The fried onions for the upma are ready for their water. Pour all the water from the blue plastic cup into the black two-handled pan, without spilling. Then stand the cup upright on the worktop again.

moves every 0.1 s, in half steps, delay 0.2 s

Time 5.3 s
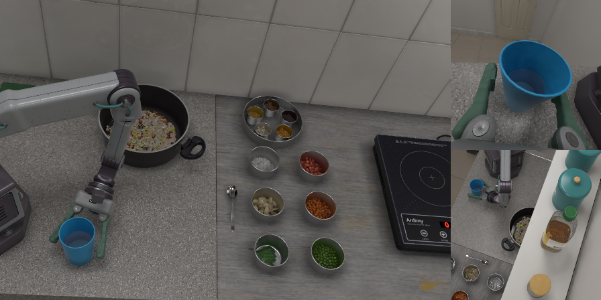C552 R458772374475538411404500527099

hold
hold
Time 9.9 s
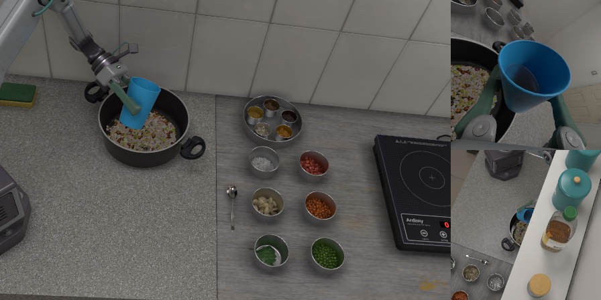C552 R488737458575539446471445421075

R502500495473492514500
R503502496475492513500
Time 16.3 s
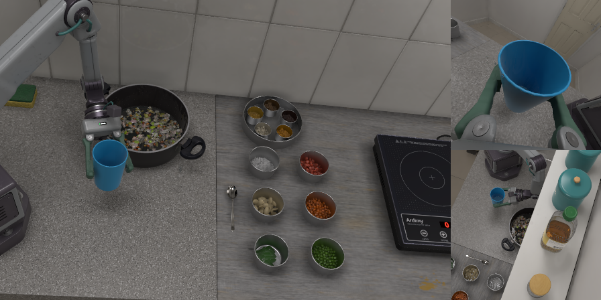C552 R472746408526538411405494470075

R455554395501550497500
R459560406500546500500
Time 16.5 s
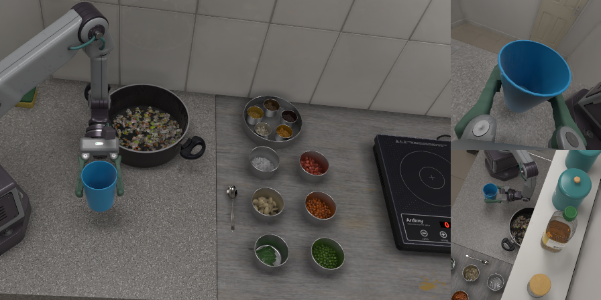C552 R468751396509538408400500490075

R467562422500538500500
R477558447500526500500
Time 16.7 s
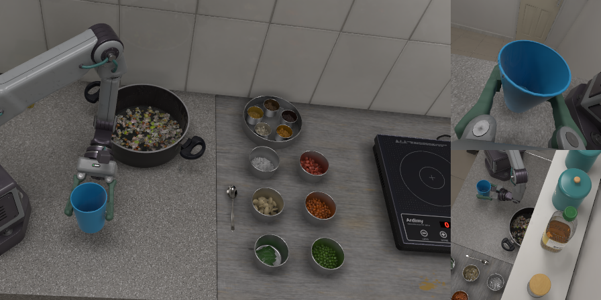C552 R463757385492538408400500509075

R485548467502516499500
R495536485
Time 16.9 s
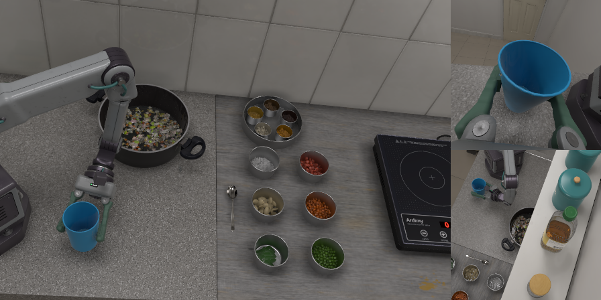C552 R460764377480537409402500522075

R497526495500502500500
R499516498
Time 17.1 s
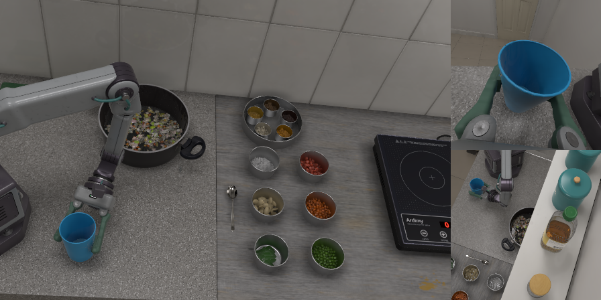C552 R458768374475538411404500527075

R499508498
R500504500502500499500
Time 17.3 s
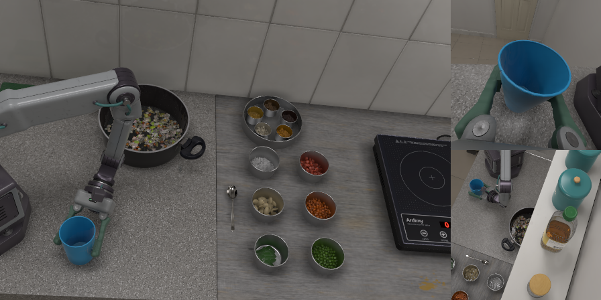C552 R458771374475537411404500527075

hold
hold
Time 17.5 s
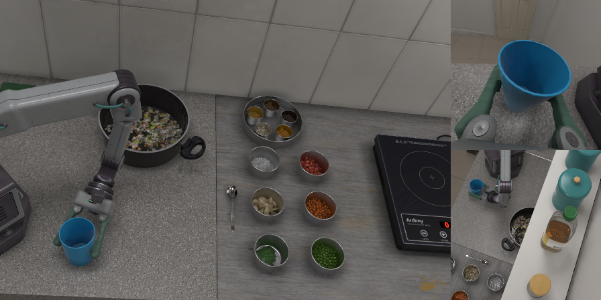C552 R458772374475537411404500527075

hold
hold
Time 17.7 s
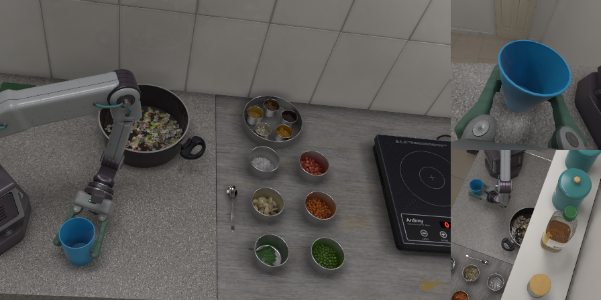C552 R458772374475538411404500527075

hold
hold
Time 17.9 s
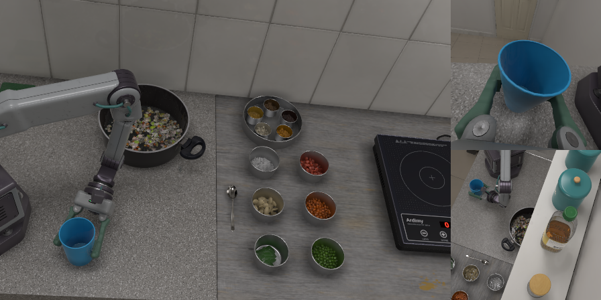C552 R458772374475538411404500527075

hold
R500500500500500500525
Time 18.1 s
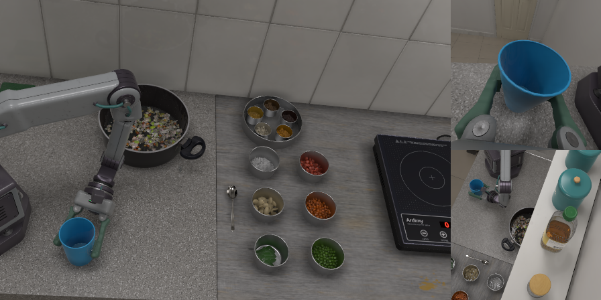C552 R458772374475538411404500527075

hold
hold
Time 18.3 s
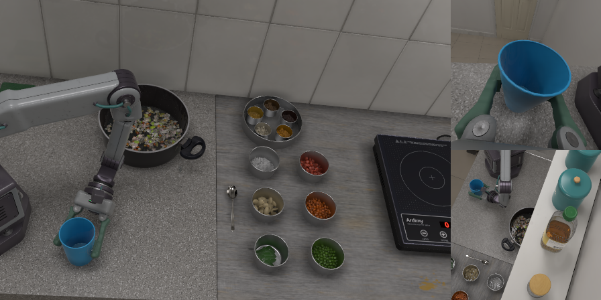C552 R458772374475538411404500527075

hold
hold
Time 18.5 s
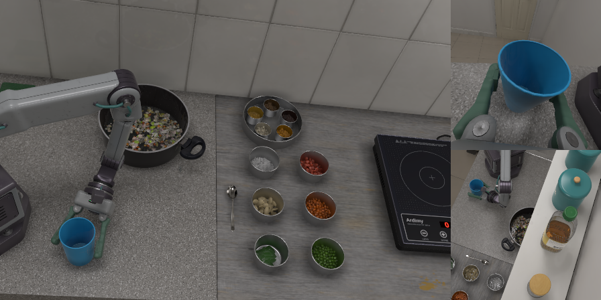C552 R458772374475538411404500527097

hold
R502498504
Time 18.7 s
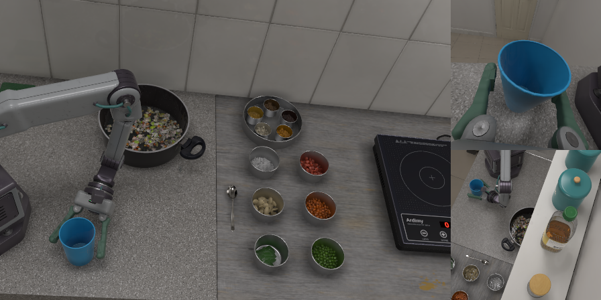C552 R458772374475538411404500527100

R503496510
R505490518
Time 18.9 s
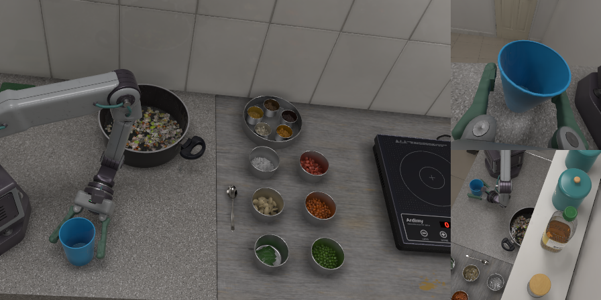C552 R458772374475538411404500527100

R508482529
R513470543
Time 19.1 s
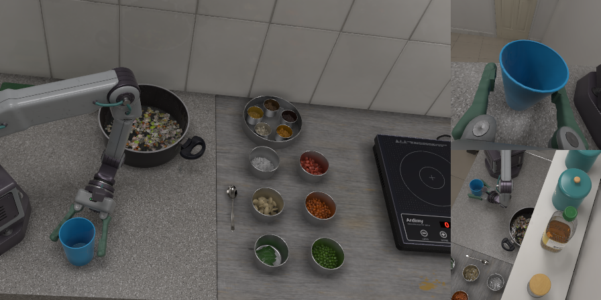C552 R458771375475538411404500527100

R516458553
R516446557
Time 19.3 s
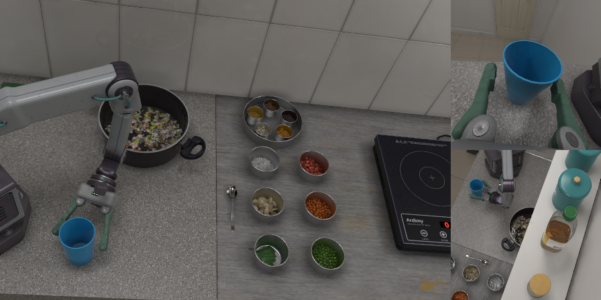C552 R460769379475538411404501527100

R517438559
R515438555
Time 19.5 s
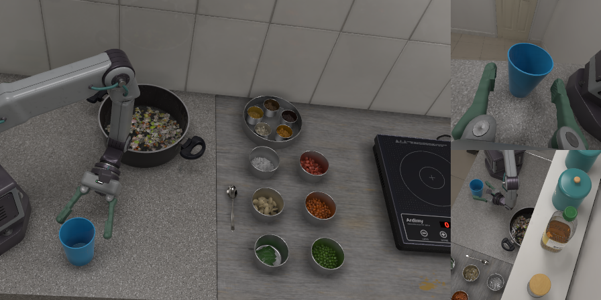C552 R461764385475538411404501527100

R512444546
R510454533
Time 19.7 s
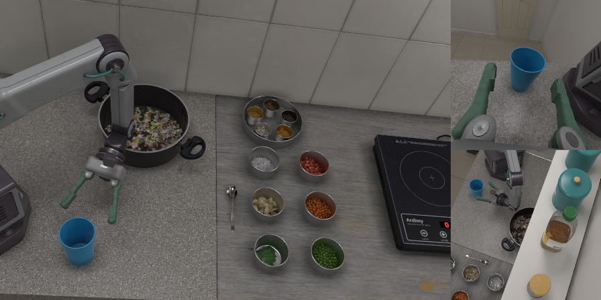C552 R463757391475538411404501527100

R506468521
R503482510
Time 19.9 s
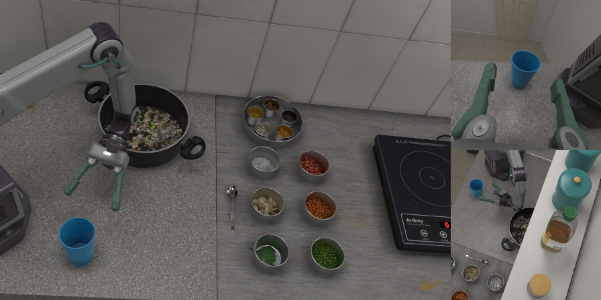C552 R464752395475538411404501527100

R500494504
hold
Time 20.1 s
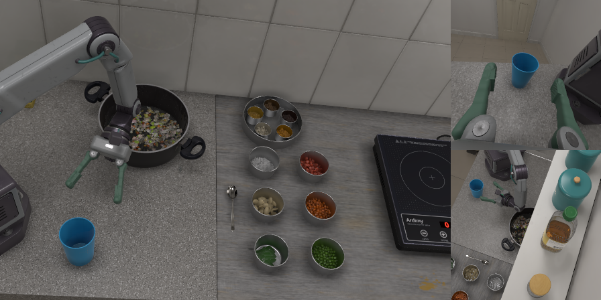C552 R465748398475538411404501527100

R500500500
hold
